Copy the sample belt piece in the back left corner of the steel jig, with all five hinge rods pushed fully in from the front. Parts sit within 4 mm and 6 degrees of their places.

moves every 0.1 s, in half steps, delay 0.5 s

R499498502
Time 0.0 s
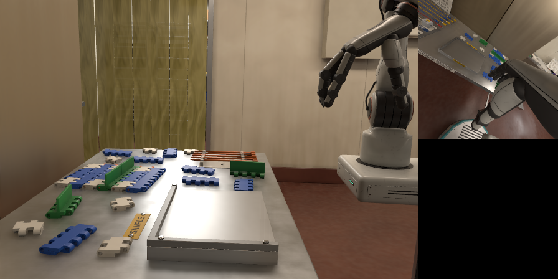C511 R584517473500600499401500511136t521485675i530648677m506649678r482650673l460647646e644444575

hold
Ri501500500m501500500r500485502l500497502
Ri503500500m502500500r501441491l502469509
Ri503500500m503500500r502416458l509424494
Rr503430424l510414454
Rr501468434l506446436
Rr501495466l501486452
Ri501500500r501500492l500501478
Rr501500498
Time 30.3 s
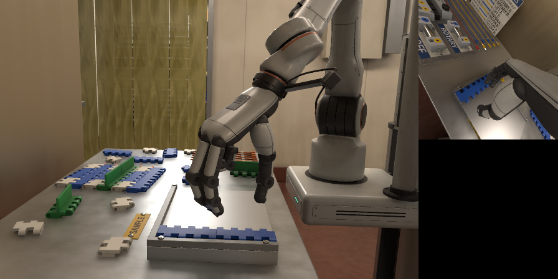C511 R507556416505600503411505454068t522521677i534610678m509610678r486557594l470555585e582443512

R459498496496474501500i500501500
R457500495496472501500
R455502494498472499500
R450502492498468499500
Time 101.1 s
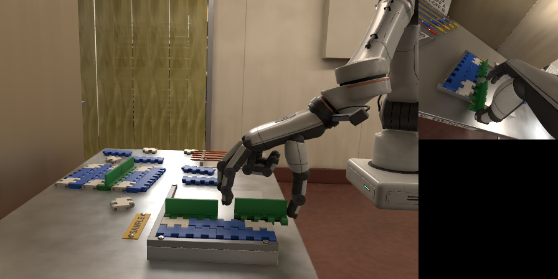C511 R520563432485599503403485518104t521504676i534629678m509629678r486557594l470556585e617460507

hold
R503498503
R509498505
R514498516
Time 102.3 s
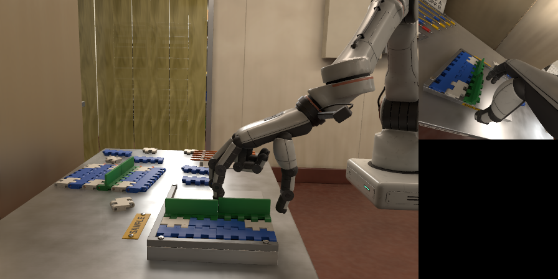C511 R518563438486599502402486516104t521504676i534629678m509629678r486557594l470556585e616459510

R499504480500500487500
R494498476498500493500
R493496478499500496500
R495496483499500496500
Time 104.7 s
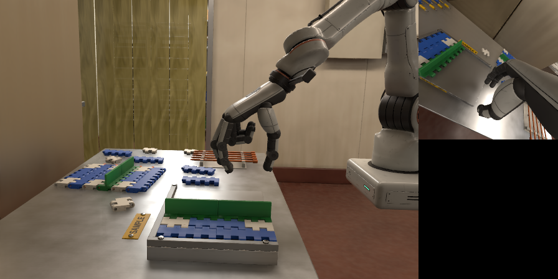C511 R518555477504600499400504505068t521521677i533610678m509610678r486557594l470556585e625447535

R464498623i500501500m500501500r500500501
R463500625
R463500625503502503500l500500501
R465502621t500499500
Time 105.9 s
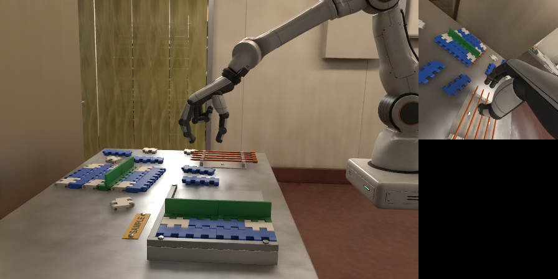C511 R493555559502600499400502507064t521524677i533609678m509609678r486557594l470555585e620447553

R490532545503502503500
R496518516
R499504502
hold
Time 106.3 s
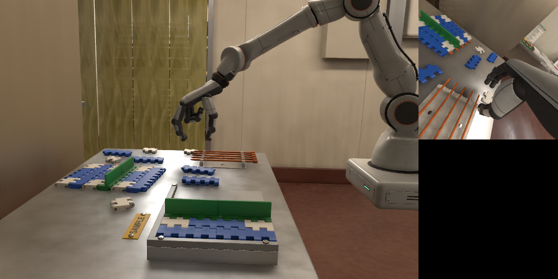C511 R485559585501600499400502508064t521524677i533609678m509609678r486557594l470555585e609451561

hold
hold
R503498497
R504500495
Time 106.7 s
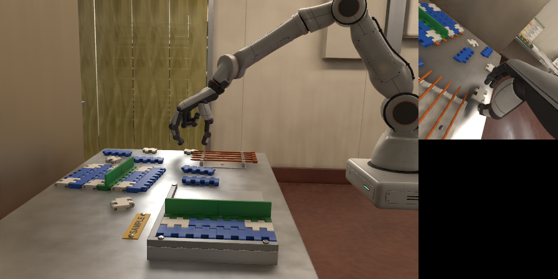C511 R482565594500600500400501509064t521524677i533609678m509609678r486557594l470555585e603455566

hold
hold
hold
R497514501
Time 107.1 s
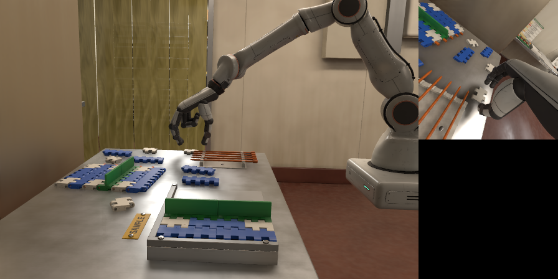C511 R482565594500600500400500509064t521524677i533609678m509609678r486557594l470555585e603455566

R493530502
R496536501
R500528500
R504514499
R502502501
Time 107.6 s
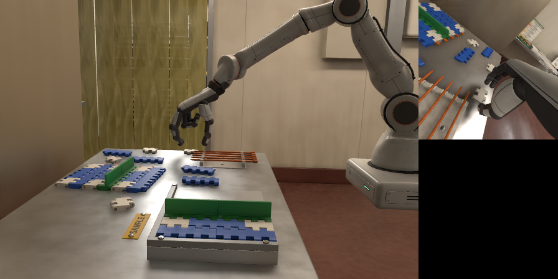C511 R482565593500600500400500509064t521524677i533609678m509609678r486557594l470555585e603455565

hold
R502502501498500499500
hold
Ri501501501
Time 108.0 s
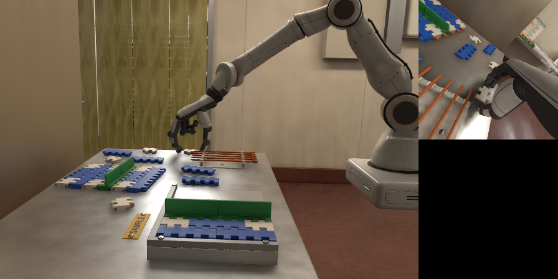C511 R481572593500600500400500509064t521524677i533609678m509609678r486557594l470555585e600457567

Rt500503500i500498500m500498500
Rt500509500i500493500m500492500
Rt500512500i500488500m500489500
Rt500511500i500488500m500489500
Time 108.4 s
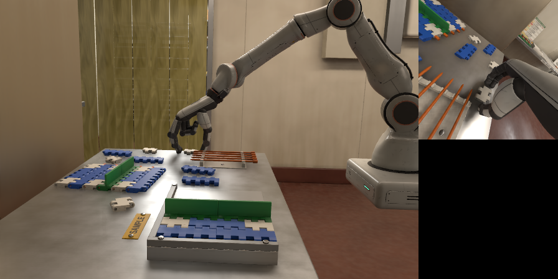C511 R481572593500600500400500509064t521524677i533608678m509609678r486557594l470555585e600457567

Rt500503500i500499500m500499500r500500499l500500499
R504502499t501508498i499499499m500499499r500501496l501501497
Rt501514497i499497499m500496498r500500496l501501496
Ri499495499r500500496l501501496
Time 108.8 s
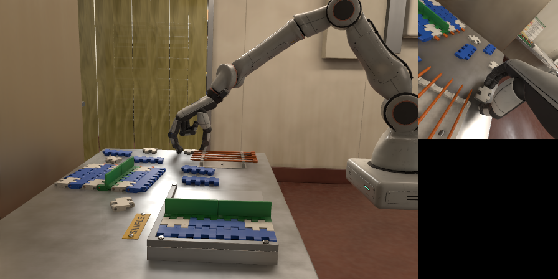C511 R481572593500600499400500509055t521528677i534605678m509604678r486557594l470555585e600458567

R503496499t501513498i499492499m500492498r500500496l501501496
R503472497r500500496
R502442488t501513497r500501496l501501497
R503412467t501514497r500501496l500501497
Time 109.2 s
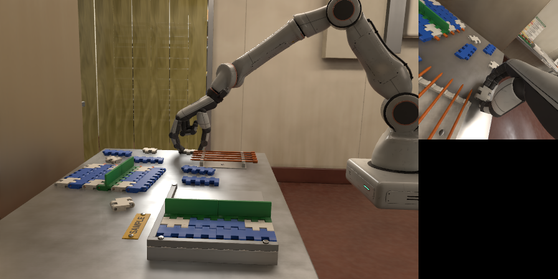C511 R481572593500600499400500509046t521533676i533601678m509600678r486558592l470556583e599458567

R504402442
R505410415r500501496l500501497
R506428394
R509448382501498498500r500501497l500501497
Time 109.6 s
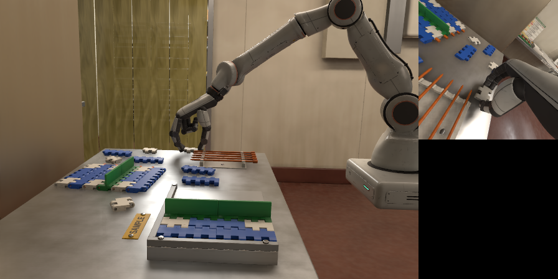C511 R481569593500600499400500509045t521533677i533600678m509599677r486557587l470557578e600457566

R509462376r499502498
R508476371
R509484369
R508490371500498500500
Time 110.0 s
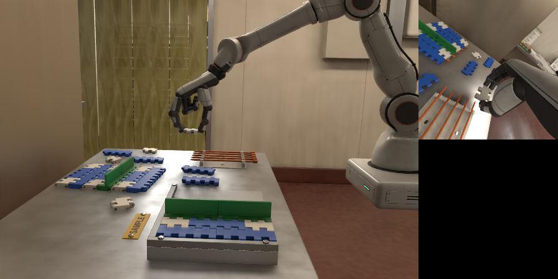C511 R482549578499600500400499509045t521534676i533600678m509599677r486559582l469558574e609451560

R510496372498496499500
R508504371
R508506373
R510510372
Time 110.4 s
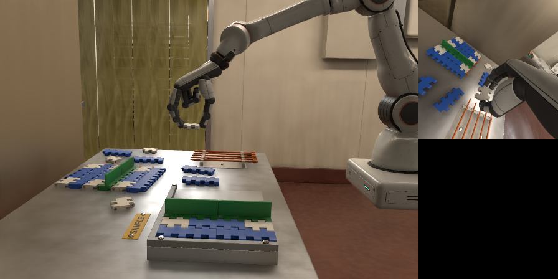C511 R483542550500600500400500509045t521534676i533600678m509599677r486560580l469559572e615448552

R510512374499498502500
R509516376
R510518374498498499500
R509520376
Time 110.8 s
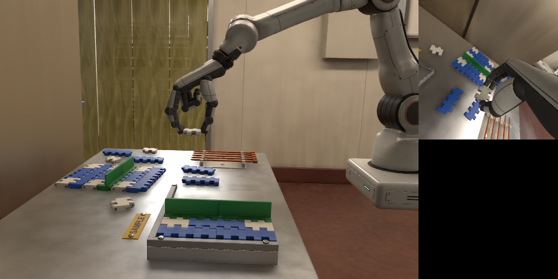C511 R485543522500600500400500507045t521534676i533600678m509599677r485560580l469559572e615448545

R508522377497496501500
R509526376
R510528378
R509532382
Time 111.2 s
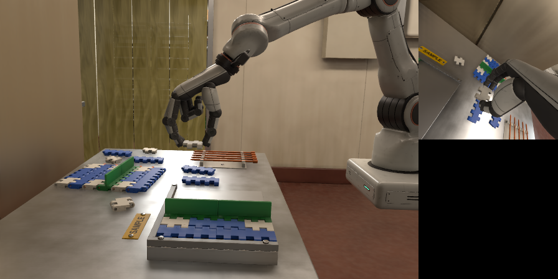C511 R486545496500600501400500507045t521534676i533600678m509599677r485560580l469559572e611451537

R508534390
R507532417
R504524448497498501500
R502510477497498501500
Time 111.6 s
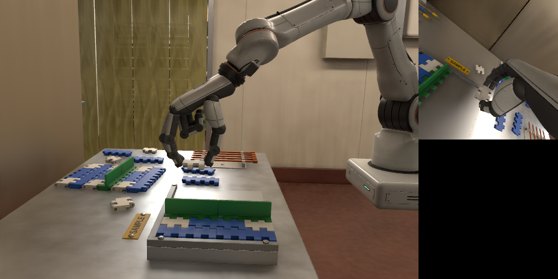C511 R488552465500600500400500505045t521534676i533600678m509599677r485560580l469559572e605457525

R502500494
hold
hold
hold
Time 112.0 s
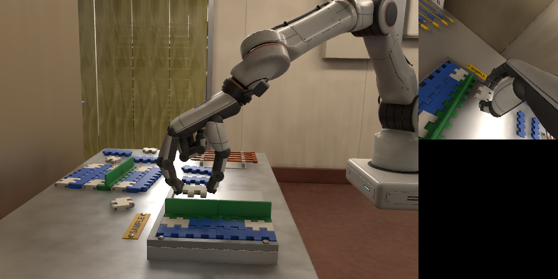C511 R489559443500600500400500505045t521534676i533600678m509599677r485560580l469559572e599467512

hold
R502496505
R502496507
hold
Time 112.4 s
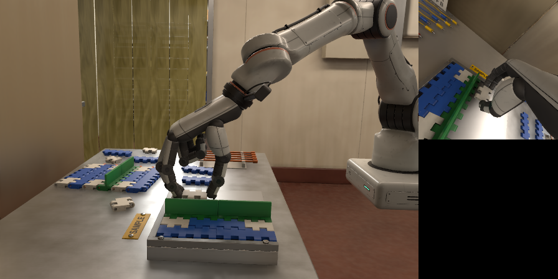C511 R489560441500600500400500504045t521534676i533600678m509599677r485560580l469559572e599468510

Rt500514497i500493498m499493498r500501499
hold
hold
R499510502
R499522502
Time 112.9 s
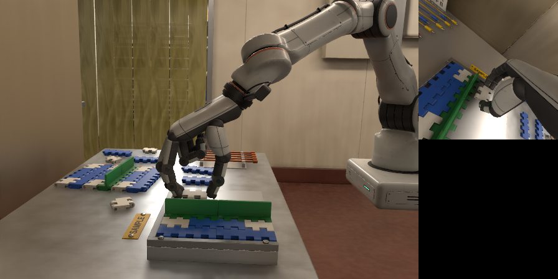C511 R489560442500600500400500504045t521534676i533600678m509599677r485560580l469559572e599468511

R499526502502502501500
R501520503
R504510501500500500500
hold
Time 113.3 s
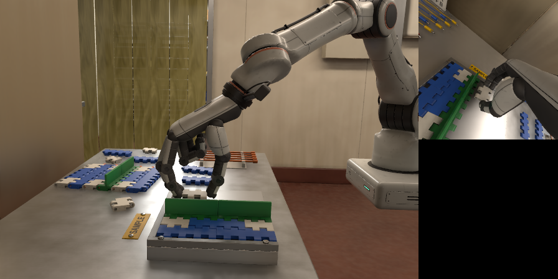C511 R489560442500600500400500504045t521534676i534599678m509599677r486561579l469559572e599468511

R501496503
hold
R501498503t501511498i500495499m500495498
Rt500504500i500498500m500498500
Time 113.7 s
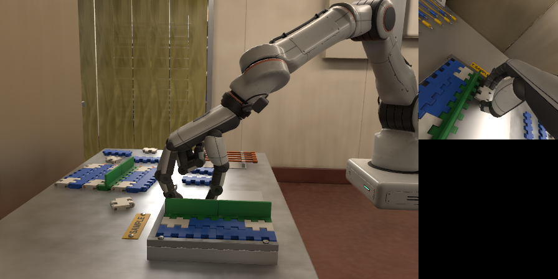C511 R489566442500600500400500505045t521534676i534599678m509599677r486561579l469559572e597470509

Rt500499500i500501500m500501500
Rt500499500i500501500m500501500
Rt500499500i500502500m500502500
Rt500498500i500503500m500503500
hold
Ri500501500m500503500
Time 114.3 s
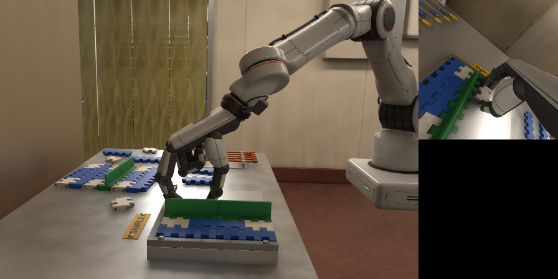C511 R489566442500600500400500505045t521533677i534600678m509600677r486561579l469559572e597470509

R502496501499500502500i500499500
R506490502500500517500
R510484502502500530500m500502500
R511484498502500535500t500499500r501499502l500499502
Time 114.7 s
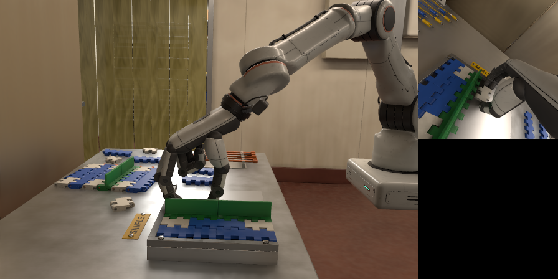C511 R489566442500600500400500505050t521531677i534602678m509601678r486561579l469559572e597470509

R503490492502498530500i500501500m500499500r501498506l500498505
R485496495500498517500t501499500m500499500r500498505l501496506
R468498499i500502500r499498509l501498507
R471498504l501499505
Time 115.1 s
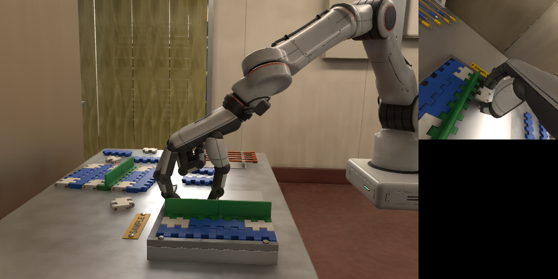C511 R489566442495600500400495505052t521530677i534602678m509604677r486561579l469559572e599468510

R484498503r500499505l501501504
R495496502l501500502
R501496504
R517496512
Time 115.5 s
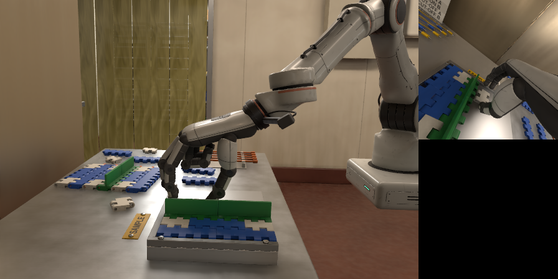C511 R487563441475597501403475504053t521529677i534603678m509604677r487559584l469557577e603466509

R534496523501500498500
R545496552500500487500r500500501l500500501
R547500575499500472500r500500502
R533506555498502463500l500500502
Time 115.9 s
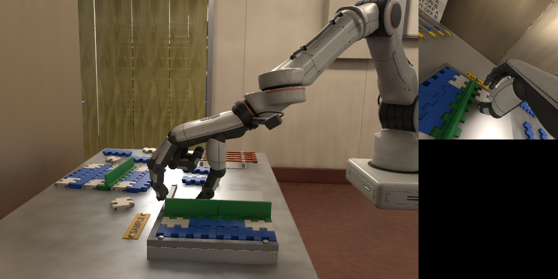C511 R482563441475597501403475504054t521529677i534604678m509604677r486557591l470556582e601468509

R518510515498500463500
R505508487499500474500r500500501
R497500478500500487500
R496496475500500494500
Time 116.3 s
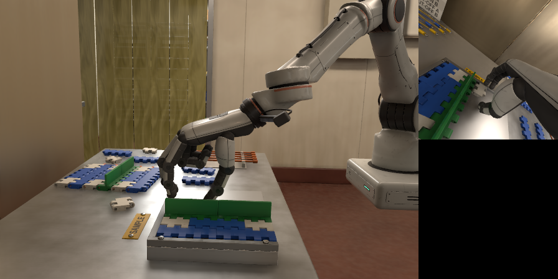C511 R489563447478598501402478504054t522529677i534604678m509604677r486557591l470556583e604463513

R497498478499500496500
R497498486
R498498493
R499498502
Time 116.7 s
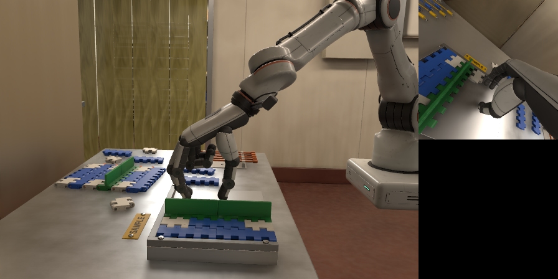C511 R494566452501600500400501505054t521529677i534604678m509604677r486557593l470556585e602463516

R502498511498498499500
R502498511i500502501
hold
hold
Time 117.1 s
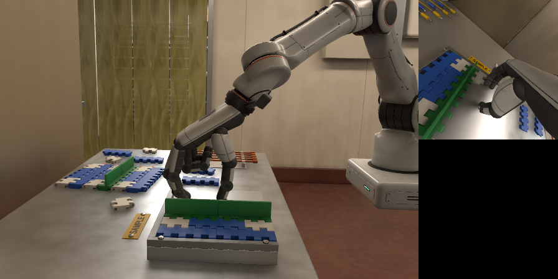C511 R493565448505600501400505505054t521529677i533603678m509604677r486557594l470556585e600466513

R503476516t500497500i500502500m500503501
R502458537t500492500i500508500m500509501
R500454570499502502500t500487500i500513500m500514501
R500466600501502503500t500484500i500516500m500517500
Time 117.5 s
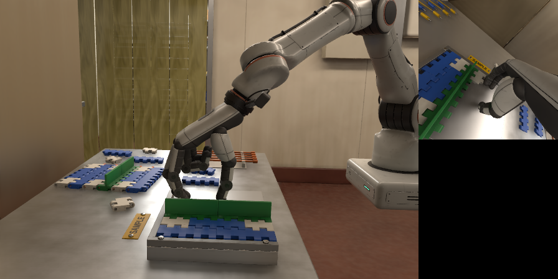C511 R493565449505600500400505504054t521529677i534604678m509604677r486557594l470556585e600466514

R500476617501502503500t500482500i500517500m500517500
R501488621499502502500t500483500i500516500m500516500
R501500621501502503500
R500508619501502503500m500505499
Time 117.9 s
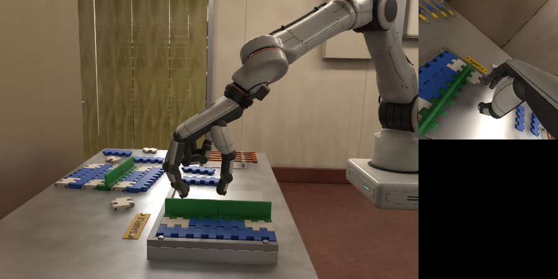C511 R493561452505600500400505504061t521526677i534608678m509607678r486557594l470556585e601463516

R501520615501502503500
R501528603501502503500
R501534573
R501532539502502501500
